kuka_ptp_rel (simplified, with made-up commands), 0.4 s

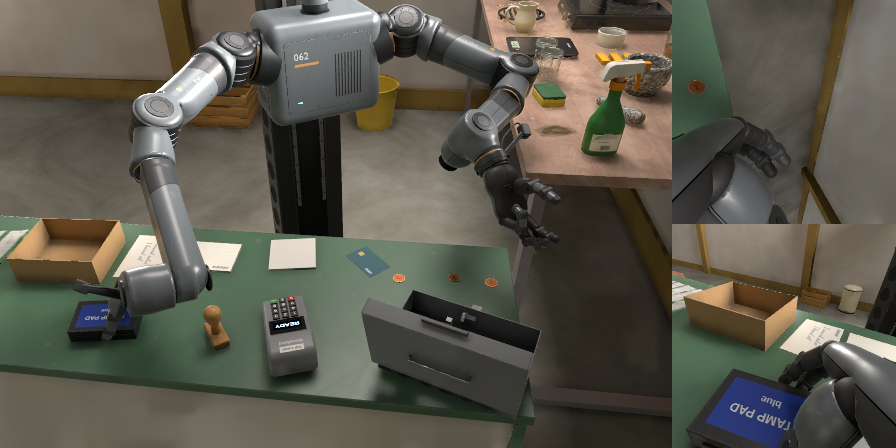R joints 69 63 -91 53 96 -113 -149, 482 -576 25, -18 -49 -86, -94 33 1, 74, tips 19 1 124, 28 93 125, 6 89 124, -13 42 57. L joints 58 54 -65 104 15 -64 -99, 734 164 185, 99 7 14, -14 0 99, 63, tips 17 -7 124, 27 -86 125, 6 -86 125, -13 -40 67. Torso joints 563. Camera 1315 -459 766, -75 29 -60, 38 92 -3

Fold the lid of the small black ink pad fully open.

R: PTP_REL {A1 0.56, A2 3.36, A3 1.23, A4 4.17, A5 0.98, A6 0.67, A7 0.71}
R: GRIP(81.2)
R: SET_thumb({thumb_x -0.7, thumb_y -5.6, thumb_z -0.3})
R: SET_index({index_x 0.2, index_y 5.0, index_z -0.2})
R: SET_middle({middle_x 0.0, middle_y 5.7, middle_z 0.8})
L: PTP_REL {A1 -0.11, A2 0.19, A3 0.06, A4 0.23, A5 -0.05, A6 0.00, A7 0.07}
L: GRIP(62.7)
